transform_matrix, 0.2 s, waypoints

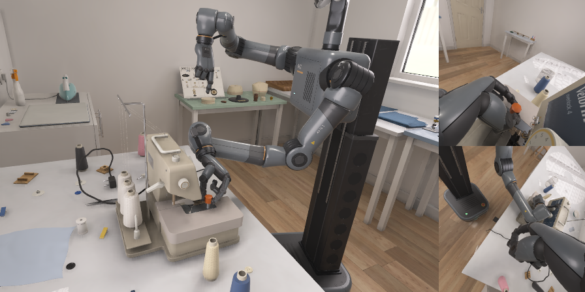R 521 -89 1123, 22 -52 -83, -16 82 -55, 0, tips 35 77 95, 30 110 121, 6 40 65, -13 38 60. L 520 366 862, 37 68 -63, 92 -37 15, 6, tips 17 -31 123, 25 -62 125, 6 -45 64, -14 -43 56. Base. Camera 605 1051 1312, -14 -91 -38, -99 12 6
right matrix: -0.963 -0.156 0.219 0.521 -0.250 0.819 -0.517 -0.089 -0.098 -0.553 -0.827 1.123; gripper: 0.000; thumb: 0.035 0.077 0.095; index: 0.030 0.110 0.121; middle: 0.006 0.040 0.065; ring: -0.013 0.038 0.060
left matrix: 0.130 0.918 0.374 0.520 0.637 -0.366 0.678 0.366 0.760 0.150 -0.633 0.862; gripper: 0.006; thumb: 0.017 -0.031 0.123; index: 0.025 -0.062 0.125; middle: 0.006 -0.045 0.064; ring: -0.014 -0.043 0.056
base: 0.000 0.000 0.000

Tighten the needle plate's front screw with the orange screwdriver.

right matrix: -0.963 -0.156 0.218 0.521 -0.250 0.819 -0.517 -0.089 -0.098 -0.553 -0.827 1.123; thumb: 0.035 0.077 0.094; index: 0.029 0.110 0.121
left matrix: 0.130 0.918 0.374 0.520 0.637 -0.366 0.678 0.366 0.760 0.150 -0.633 0.860; gripper: 0.000; thumb: 0.022 -0.053 0.115; index: 0.023 -0.039 0.115
